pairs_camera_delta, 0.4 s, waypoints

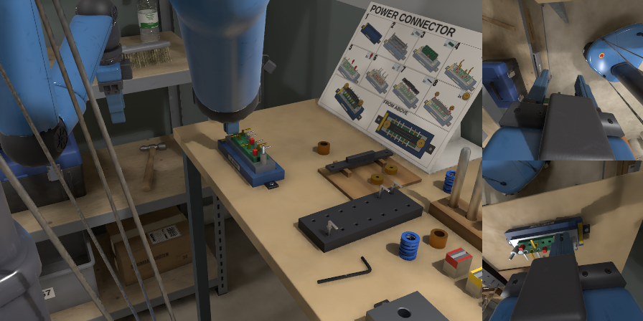R -22 -75 1073, 2 86 50, -42 -45 79, 4. L -277 -113 1085, 4 81 59, 21 57 -79, 54. Base. Camera 545, -2 -87 -50

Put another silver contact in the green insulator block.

R: position x=+0 y=+9 z=+6 rotation rx=+0.1 ry=+0.0 rz=+0.0 grip=+2 | base forward=+0 left=+0 turn_left=+0.0
